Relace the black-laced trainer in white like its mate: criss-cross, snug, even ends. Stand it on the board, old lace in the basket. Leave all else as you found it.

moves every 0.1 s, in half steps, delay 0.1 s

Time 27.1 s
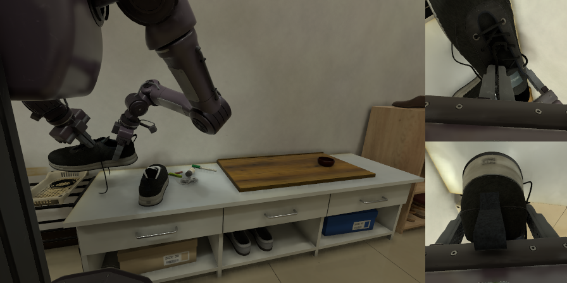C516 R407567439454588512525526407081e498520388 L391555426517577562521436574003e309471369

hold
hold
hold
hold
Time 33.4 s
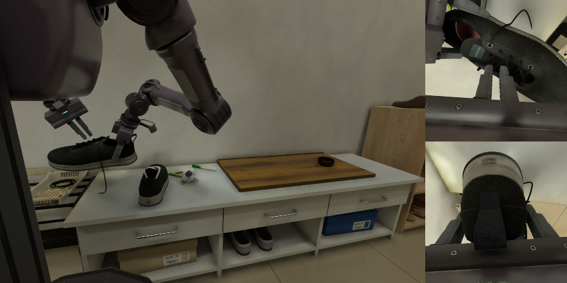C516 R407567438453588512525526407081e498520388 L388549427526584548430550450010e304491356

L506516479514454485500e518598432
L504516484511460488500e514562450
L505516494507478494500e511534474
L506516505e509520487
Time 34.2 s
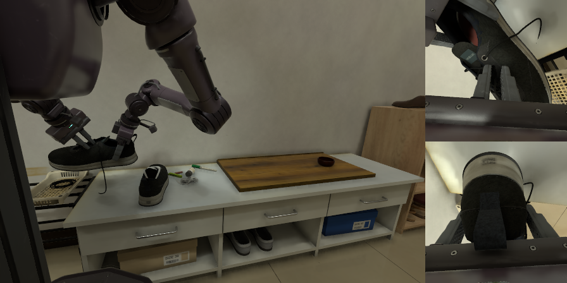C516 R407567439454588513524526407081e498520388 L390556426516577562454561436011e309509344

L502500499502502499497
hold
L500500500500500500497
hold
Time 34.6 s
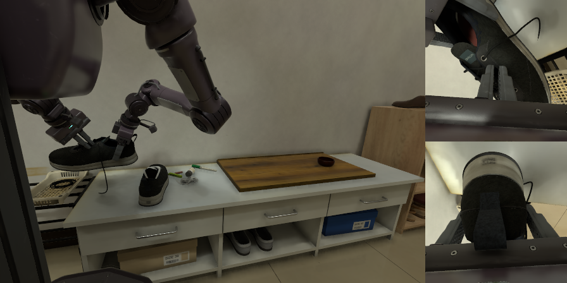C516 R407567439454588513524526407081e498520388 L390556426517577562453561436002e309508344

hold
hold
hold
hold
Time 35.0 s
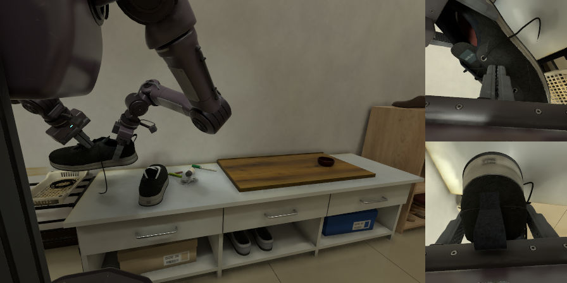C516 R407567439454588513524526406081e498520388 L390556426516577562454561436002e309509344

hold
L497490503500504500500
L492482507497510503500e507508504
L485484513492524509500e517514509
L482490518486536515500e519504530
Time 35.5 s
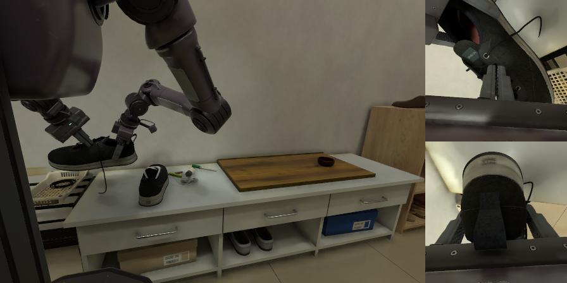C516 R406567438453587512525526407081e498520388 L389554427519578559449559438002e310510345

L478490519482540516500
L479486514484538515500
L478476509489528512500
L480468502493516506500e492464529
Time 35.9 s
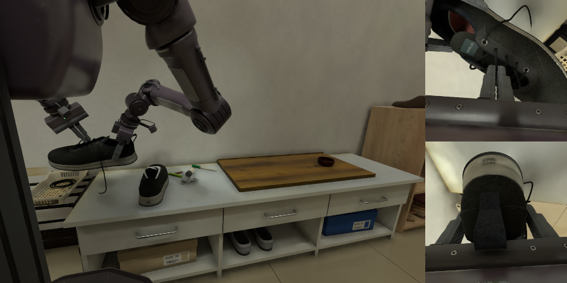C516 R407567439453588512525526407081e498520388 L384551430524587543427546449002e312506354

L482460495497508503500e481456520
L483456491e477452513
L481452487e475452507
L481452487e478454504
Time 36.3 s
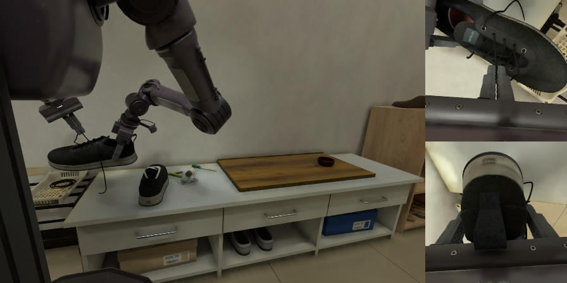C516 R407567438453587512525526407081e498520388 L380543430525588540423543453002e307496356

L484454488e480454504
L486454487e479454500
L483454486
L485460492e496490499
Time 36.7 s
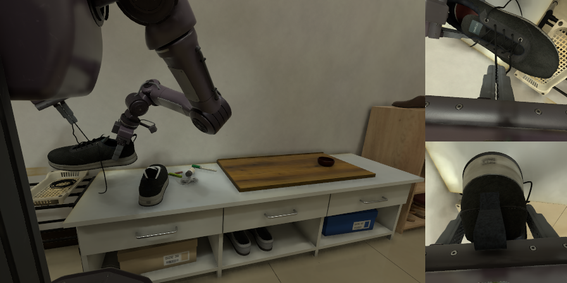C516 R407567438453587512525526407081e498520388 L376532427525588540423543453002e302486356

L500494521e509498516
L513530550e517490530
L517544566e523490537
L519544565e530502537
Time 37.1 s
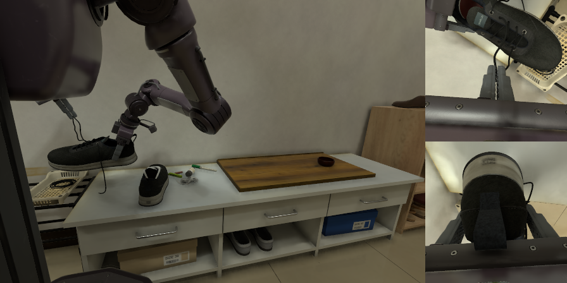C516 R407567439453588512525526407081e498520388 L377534434525588540423543452002e305485361

L519546563
L517542559
L511526536e529520521
L503508512e512514507
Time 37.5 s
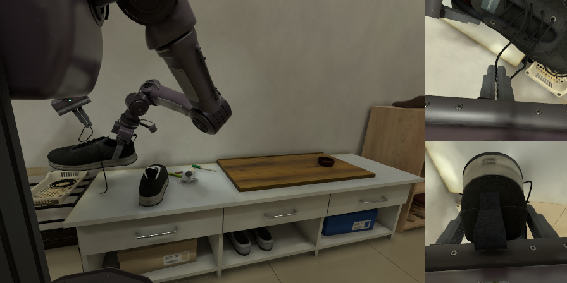C516 R407567438453588512525526407081e498520388 L381543447525588540423543452002e312488368

hold
hold
hold
hold
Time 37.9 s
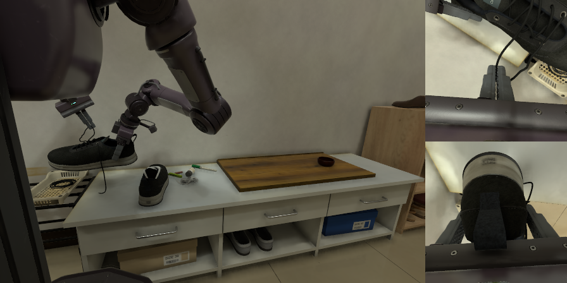C516 R407567438453588512525526407081e498520388 L381544448525588540423543453002e312489367

hold
hold
L501498498500500500514
hold
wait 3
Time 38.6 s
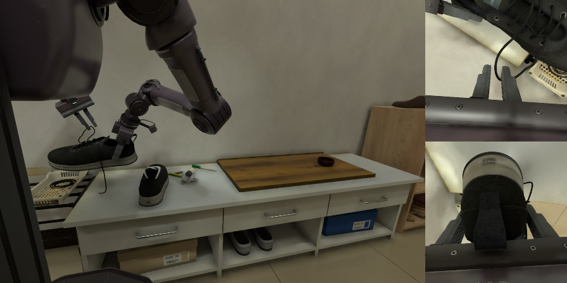C516 R407567438453588512525526407081e498520388 L381544448525588540423543452016e312489368

hold
L502490491501504502500
L506476477499512502500
L511478466495522506497
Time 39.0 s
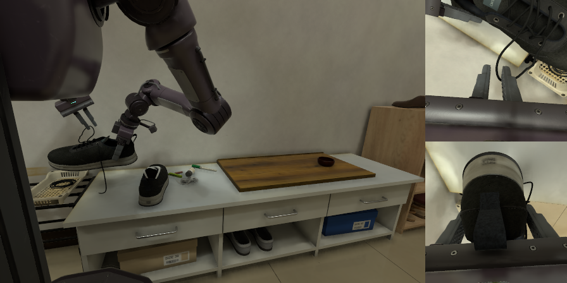C516 R407567438453588512525526407081e498520388 L381541446526589538421542456016e312488368

L514498456494534508496
L516514449492542509500e495478504
L514518448490542509500e494464508
L509512460492532507500e501476510
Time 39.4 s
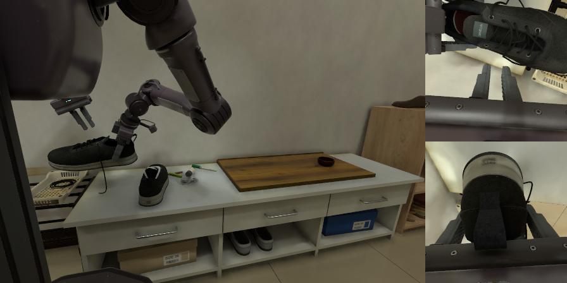C516 R407567438453588512525526407081e498520388 L384543436529592526409534478012e311483368

L505506480497516503497
hold
hold
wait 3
L505508490507478494500
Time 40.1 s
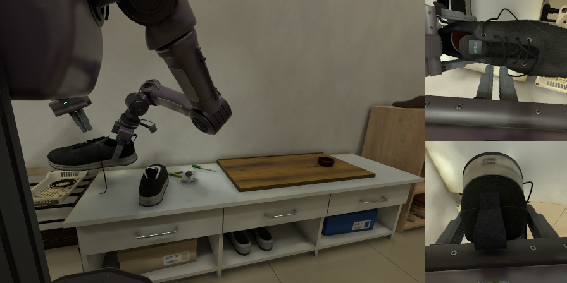C516 R407567438453588512525526407081e498520388 L385544433529593522407533484008e311482369

L511516480513458488500
L509518474516452485500
L510516476516452485505
L510516476516452485500
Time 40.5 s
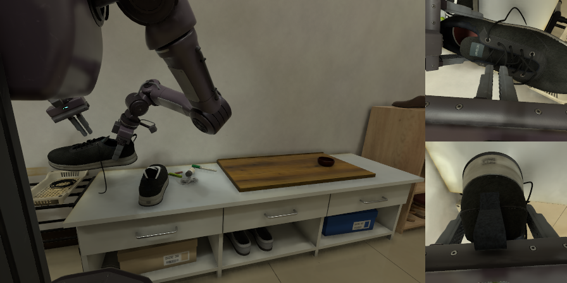C516 R407567438453587512525526407081e498520388 L387547430528588539418543462008e306489359

L510516476516452485503
L510518476516452485500e502562451
L508518479514456485500e510568447
L504516491508470491500e508548464
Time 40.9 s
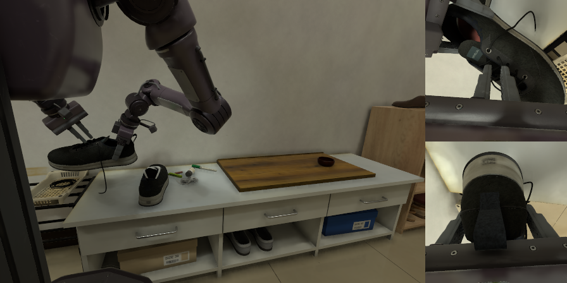C516 R407567438453588512525526407081e498520388 L389552425520579558443557442011e306501349

L501512504503488497500e508524483
L503514510502498499500e508516491
L505514509502500499497e507514496
L504508505e506508498
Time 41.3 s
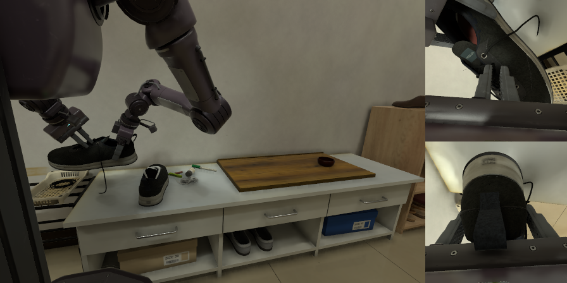C516 R407567438453588512525526407081e498520388 L390555425516577562450561438007e307506346

L501502502500500500497
hold
hold
hold
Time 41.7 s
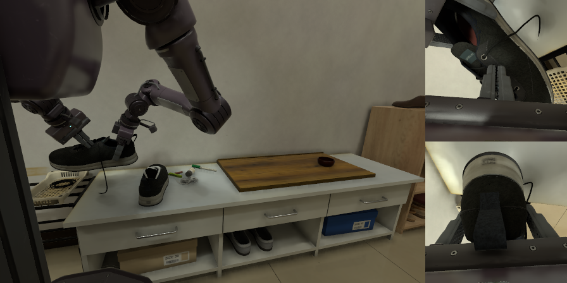C516 R407567439454588513524526407081e498520388 L390556426516577562450561438002e308506346

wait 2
L501498498
L500490492e502508493
L497480484501504502500e506516484
L496470478498516509500e508520485
L495464474498530515500e508516493
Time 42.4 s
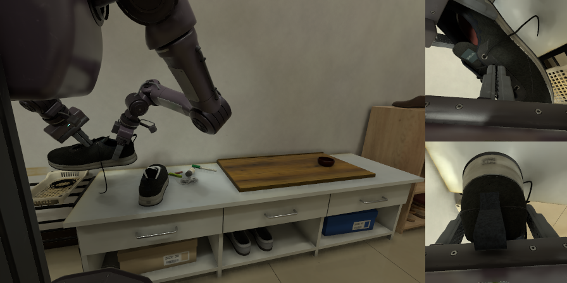C516 R407567438453587512525526407081e498520388 L389553424517577561448560439002e309509343

L493462475497538518500e502498508
L490460474495538520500
L490458474495538520500e491466534
L492462473495538520500e478448538
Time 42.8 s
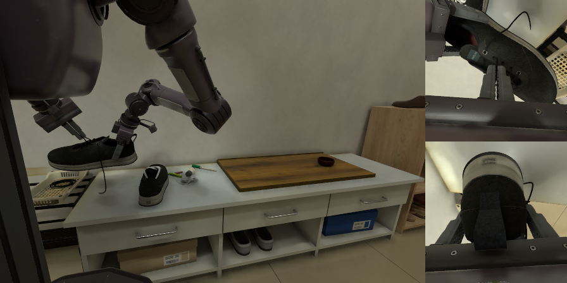C516 R407567438453588512525526407081e498520388 L387544418522581554425550456002e308506347

L492462473495540520500e476432540
L490460474495540520500e477426536
L490460472495538520500e477424530
L490464474497534518500e486432523
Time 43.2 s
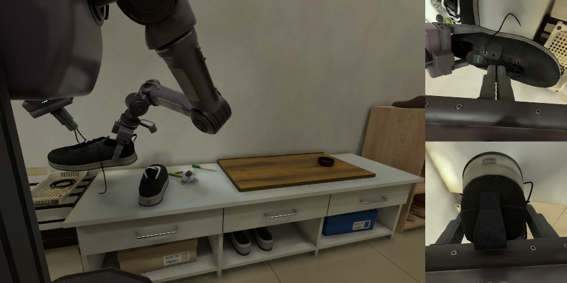C516 R407567438453588512525526407081e498520388 L385536413525586545409536480002e303490354

L495476483497522511500e492456515
Le497486505
hold
hold
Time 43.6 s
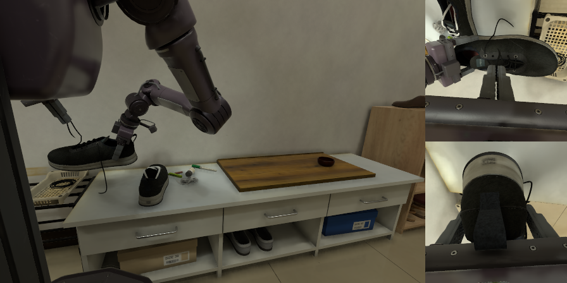C516 R407567438453588512525526407081e498520388 L384532410524588540405530492002e301484356

hold
hold
hold
L525518480501504502500e508506512
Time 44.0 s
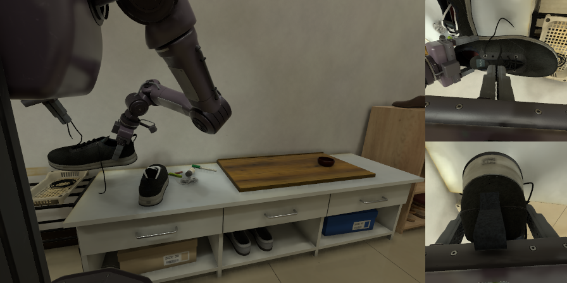C516 R407567438453588512525526407081e498520388 L384532410524588540405530492002e302484356

L547538461502506501500e518512520
L555544455503508503500e526526526
L554544455503508503500
L552548458501506504500
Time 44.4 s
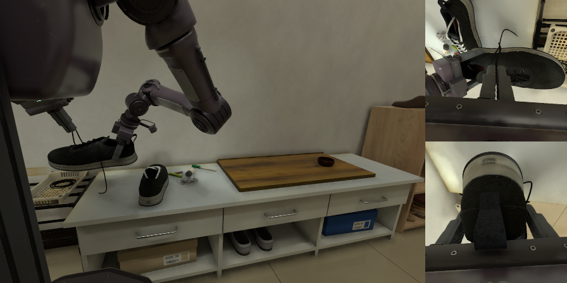C516 R407567438453588512525526407081e498520388 L394540402524588540404528497002e307489361

L549552463501504502500
L546556466
L542560467
L541564469
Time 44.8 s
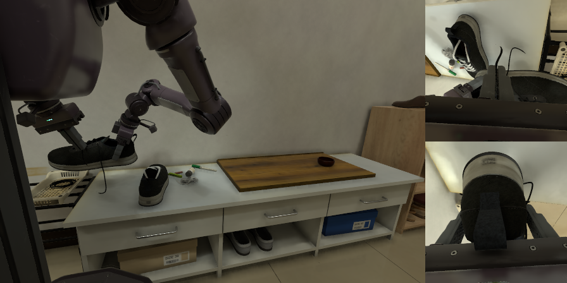C516 R407567438453588512525526407081e498520388 L405553394524588540404527500002e315499364

L540564472
L540564472e518530489
L538560474
L523536485
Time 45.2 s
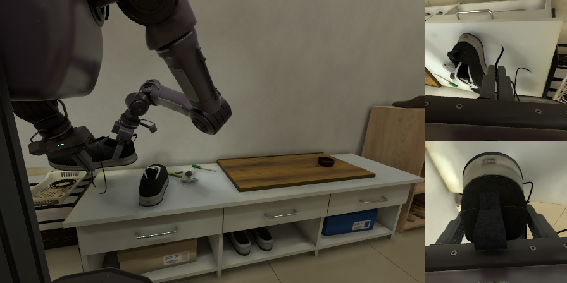C516 R407567438453587512525526407081e498520388 L414567388524589540404526499002e320507361

L507510494
hold
hold
hold
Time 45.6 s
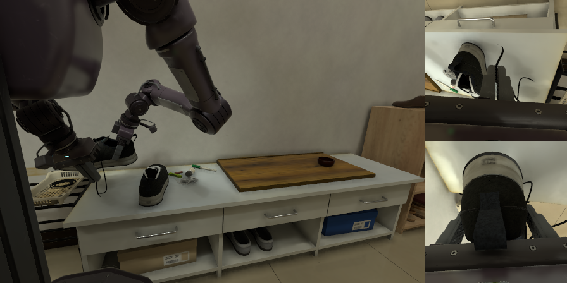C516 R407567438453588512525526407081e498520388 L415571387524588540404527500002e320507361

hold
hold
L499498498500500500514
hold
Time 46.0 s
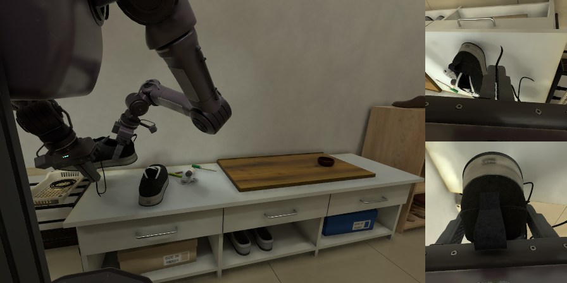C516 R407567438453588512525526407081e498520388 L415570387524588540404527500002e320507361

hold
hold
hold
hold
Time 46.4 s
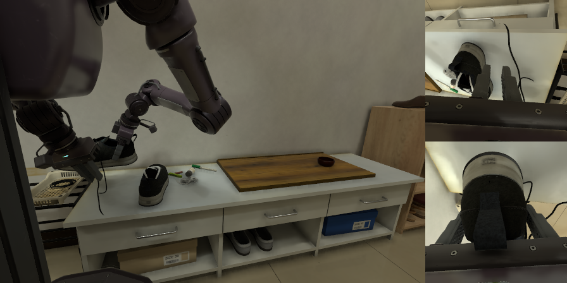C516 R407567438453587512525526407081e498520388 L415570387524588540404527500016e320507361

L500496500
L492472509
L483440522e504490513
L477428530e501476525
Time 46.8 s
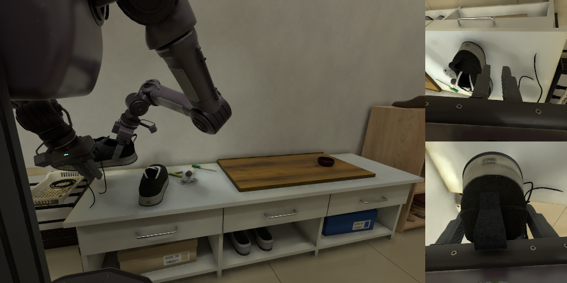C516 R407567438453587512525526407081e498520388 L414566388525588540404527500016e320507362

L473432537498500501497e493458531
L467450549496498499500e475434528
L458468562491496496500e461436509
L455478567488496495500e465456494
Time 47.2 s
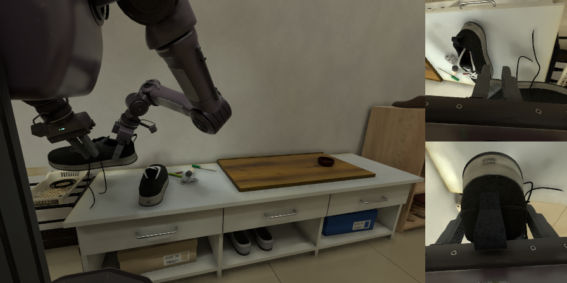C516 R407567438453587512525526407081e498520388 L407554398525589538404527498014e315495367

L455480567488496495500
L455478567491494496500
L456478569491494496497
L456480569490496495496
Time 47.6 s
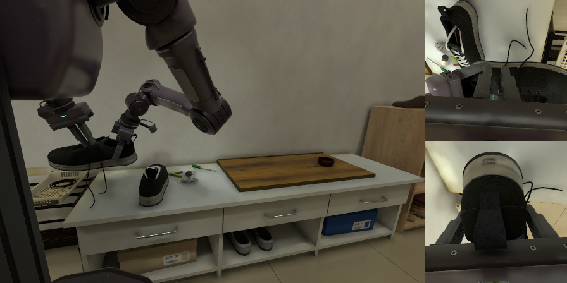C516 R407567438453588512525526407081e498520388 L397549414526591531405530492010e311489366

L455480567490496495500
L457480567489496497500e497456518
L458480564489494497500e502454522
L471484544e504474513
